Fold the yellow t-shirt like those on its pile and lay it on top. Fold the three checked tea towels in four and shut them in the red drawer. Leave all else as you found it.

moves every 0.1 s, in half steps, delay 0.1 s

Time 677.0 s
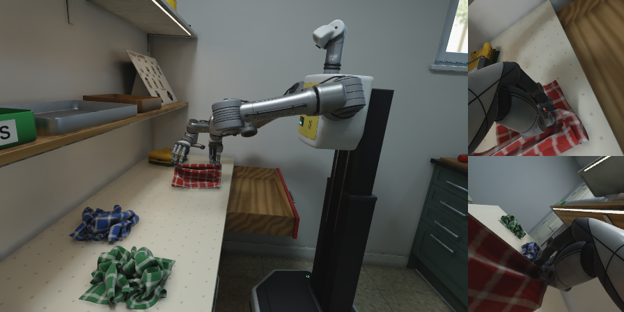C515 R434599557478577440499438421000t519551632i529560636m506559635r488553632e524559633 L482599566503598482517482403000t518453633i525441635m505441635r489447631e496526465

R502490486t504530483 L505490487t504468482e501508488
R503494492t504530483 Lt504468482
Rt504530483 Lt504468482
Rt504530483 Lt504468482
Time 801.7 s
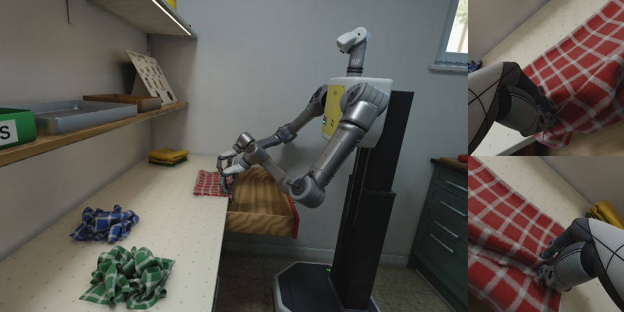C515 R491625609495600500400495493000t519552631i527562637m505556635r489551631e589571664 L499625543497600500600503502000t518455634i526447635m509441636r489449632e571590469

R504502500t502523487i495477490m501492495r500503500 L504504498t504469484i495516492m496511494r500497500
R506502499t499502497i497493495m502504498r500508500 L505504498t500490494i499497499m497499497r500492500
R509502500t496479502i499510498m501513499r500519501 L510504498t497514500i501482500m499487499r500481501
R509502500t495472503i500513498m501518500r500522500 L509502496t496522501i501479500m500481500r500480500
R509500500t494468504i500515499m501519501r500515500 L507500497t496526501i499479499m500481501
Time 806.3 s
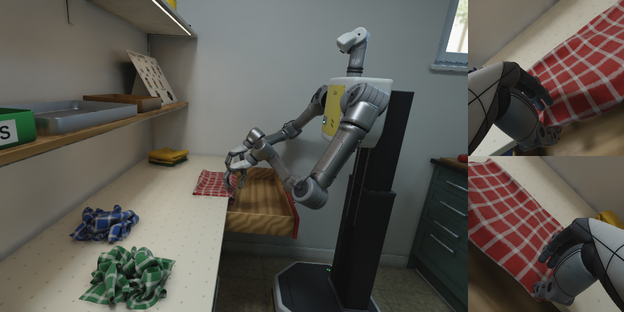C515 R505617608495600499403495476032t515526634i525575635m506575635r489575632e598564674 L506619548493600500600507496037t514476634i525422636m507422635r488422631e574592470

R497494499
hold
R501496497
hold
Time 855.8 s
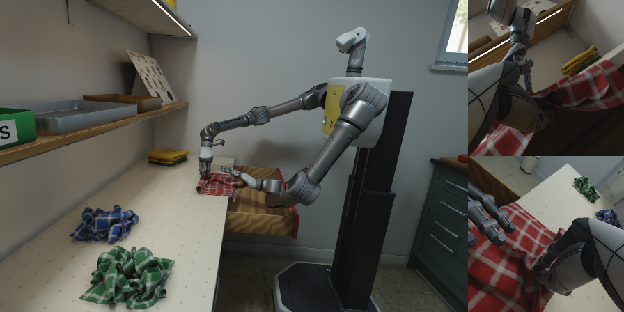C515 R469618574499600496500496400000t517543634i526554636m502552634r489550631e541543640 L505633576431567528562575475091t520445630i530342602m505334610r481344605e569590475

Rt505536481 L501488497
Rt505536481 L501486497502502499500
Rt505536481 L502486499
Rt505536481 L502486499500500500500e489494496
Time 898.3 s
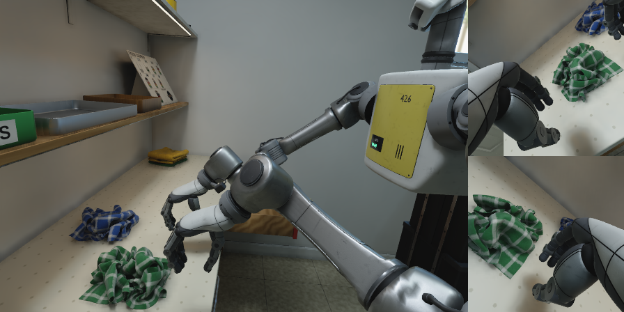C515 R464605418495600500400495499036t514525634i525577635m506577635r489578632e540564496 L483590362493600501599507489038t514476635i525423636m506422636r489422631e568557291

R465556461500508500500e490500434 L491518480
R471552469498506501500e492498444 L493520479500504500500
R478542481498504501500 L495516485500504500500
R487528491498504501500 L495510489
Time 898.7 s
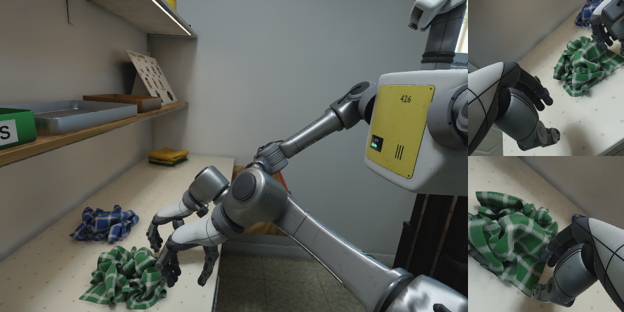C515 R456617409497600501400497504036t514525634i525577635m506577635r489578632e537565481 L481595357494600501599506487038t514476635i525423636m506422636r489422631e570556289

R495514498
R498504501 L500498500500500500500
L503498501
hold
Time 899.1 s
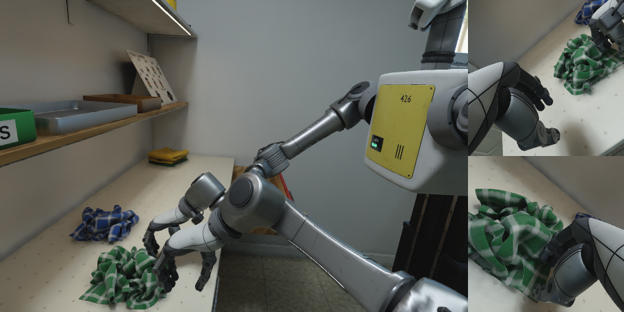C515 R455620408497600500400497506036t514525634i525577635m506577635r489578632e538565477 L480596356495600501599506486038t514476635i525423636m506422636r489422631e571556289

hold
R502506504
R498518505
R498518505
hold
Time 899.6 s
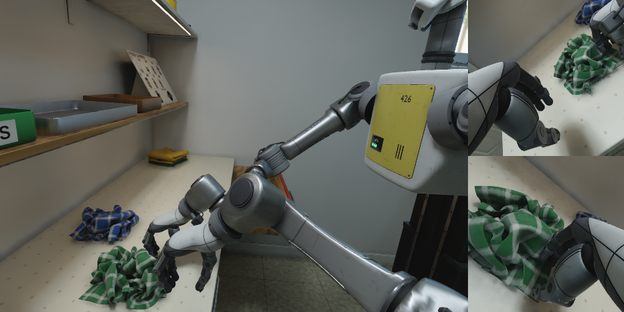C515 R454622408497600500400497506036t514525634i525577635m506577635r489578632e538566477 L481596356494600501599506486038t514476635i525423636m506422636r489422631e571556289

hold
hold
hold
R503500501
R503506501
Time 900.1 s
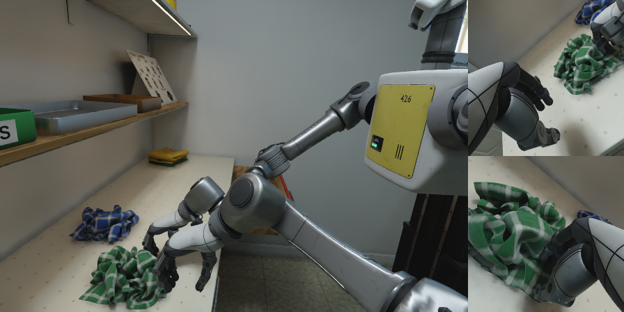C515 R454623409496600500400496506036t514525634i525577635m506577635r489578632e538566477 L481596356495600501599506486038t514476635i525423636m506422636r489422631e571556289

R501512502
R501512502
R501510502
R503510501
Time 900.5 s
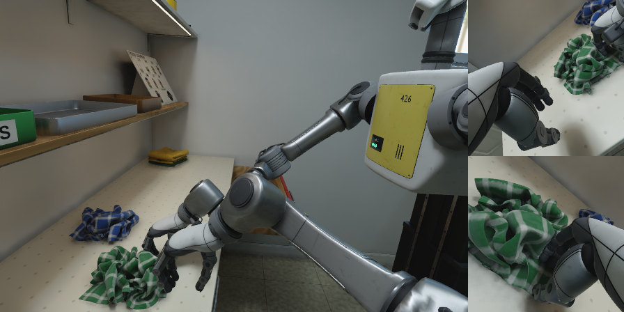C515 R454625409496600500400496505036t514524634i525577635m506577635r489578632e539567476 L481596356494600501599506486038t514476635i525423636m506422636r489422631e571556289

R503508503
R501506502
R501504502
hold
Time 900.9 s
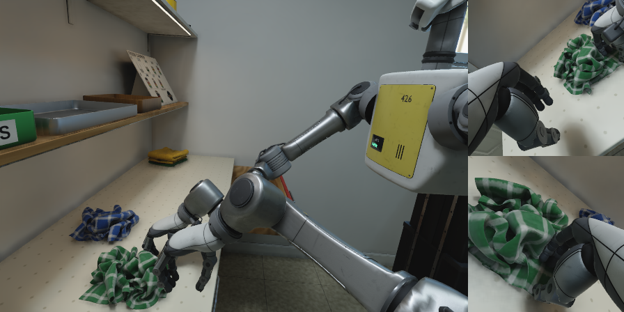C515 R454625409497600500400497505036t514524634i525577635m506577635r489578632e539566476 L481596356494600501599506486038t514476635i525423636m506422636r489422631e571556289

Rt500503500i500498500m500499500r500497500
Rt500507499i500496499m500498499r500494500
Rt500508499i500496499
Rt500506499m500498500r500496500 L501498502
Rt500504499m500499500
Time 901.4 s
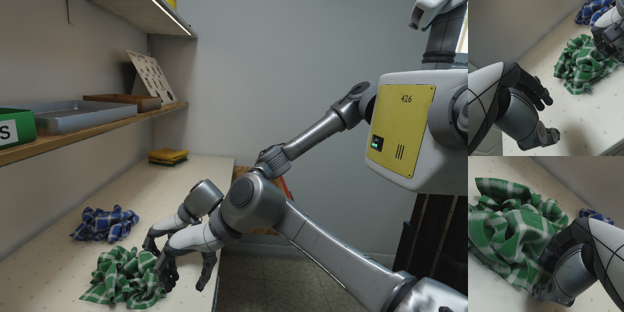C515 R454625409497600500400497505033t514525634i525573635m506575634r489572632e539567476 L481596356494600501599506486038t514476635i525423636m506422636r489422631e571556289

Rt500507499i500499500m500499500
Rt502520495i499492498m500495499
Rt503533489i498484495m500492497
R501502502t504534486i498482494m500490497r500498500
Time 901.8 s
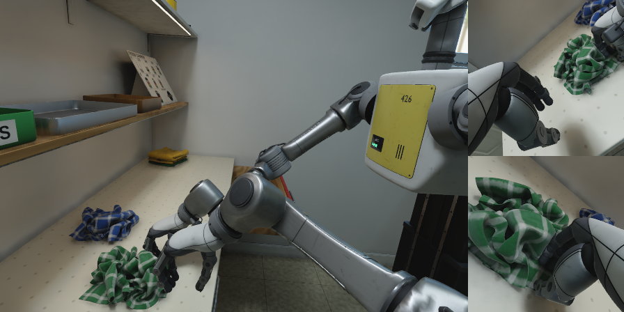C515 R454626409497600500400497505017t516537632i524568633m506572634r489571632e539567476 L481596356495600501599506486038t514476635i525423636m506422636r489422631e571556289

Rt501521491i499487496m500491498r500496500
R503498503t500516493i499487496m500493499r500495500
R503502503t500515494i499485495m500494499r500495500
R502504504t500516493i498483494m500493499r500495500
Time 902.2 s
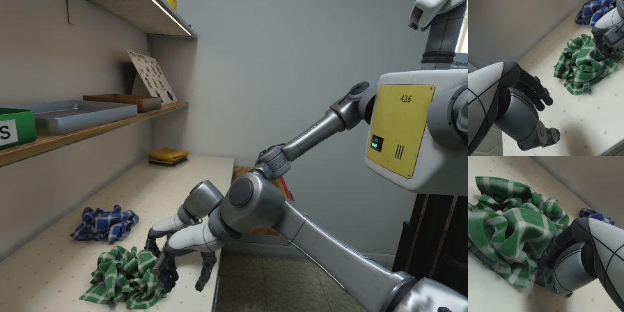C515 R454626409496600500400496505000t519552627i524564633m506563632r489566632e539567476 L481596356494600501599506486038t514476635i525423636m506422636r489422631e571556289

R502506504t501517492i498482493m500493498r500496500
Rt501518491i498481493m500492498r500496500
Rt501517491r500497500
Rt501516492i498482493r500497500
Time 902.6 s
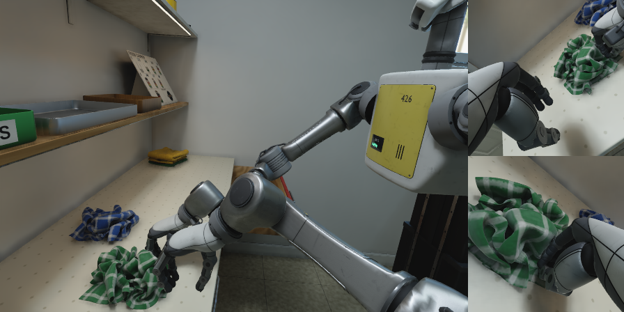C515 R454626409496600500400496505000t519552628i524563634m507561633r489561632e539567476 L481596356494600501599506486038t514476635i525423636m506422636r489422631e571556289

Rt500514494i498483494
R503506503t500511495i499485495m499494498r500498500
Rt500509496i499486495m500495498
Rt499507498i499488496m500495499
Rt499505499i499490497m500496499
Rt499503499i499491497m500497499r500499500
Rt499501500m500497499r500498500
Rt499498501i499493498m500498499
Rt498497502i499494499m500498500
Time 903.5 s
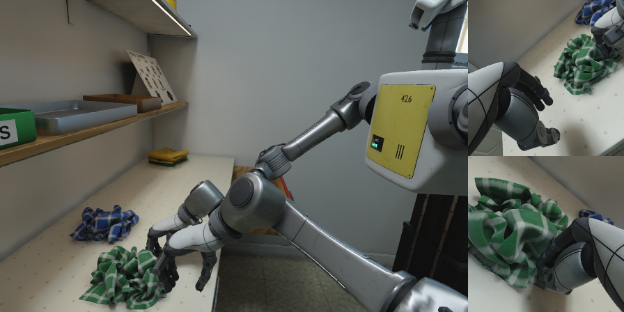C515 R454625409496600500400496505000t519551630i525561635m506560634r489556632e539567476 L481596356494600501599506486038t514476635i525423636m506422636r489422631e571556289

Rt499497502
Rt500508497i498489496m500495498
Rt502521489i497482492m499491496r500499500
Rt503526485i496478490m499489495
Rt503526486
Rt502521488
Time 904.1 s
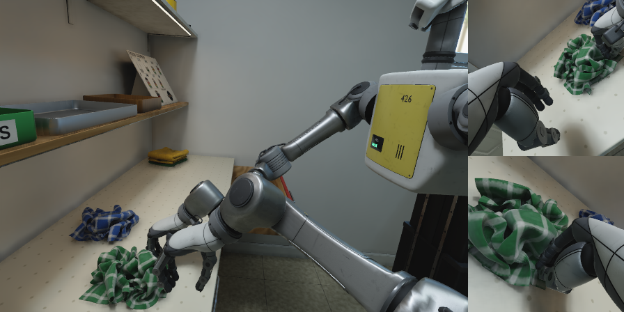C515 R454626409496600500400496505000t520555629i525558635m506558634r489555632e539567476 L481596356494600501599506486038t514476635i525423636m506422636r489422631e571556289

Rt502522488m500491496r500499500
Rt502522488
Rt502522487r500499500
Rt502522487i493479490m500490495r500498500
Rt502522487
R501498502500500500500t502522487
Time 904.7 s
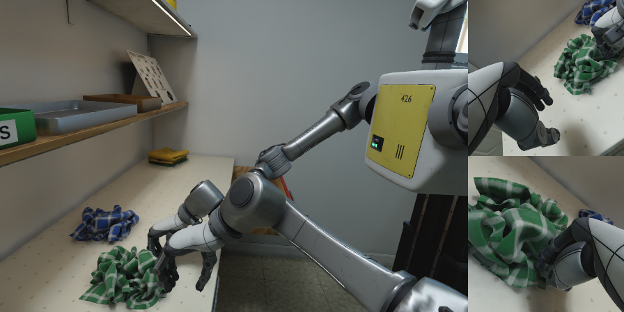C515 R454625409496600500400496506000t520555629i527558635m506557634r489553632e539567476 L481596356494600501599506486038t514476635i525423636m506422636r489422631e571556289

R502498504t502523487
R504500505t502523486
R507494506499500498500t502523487
R508486507t502522486
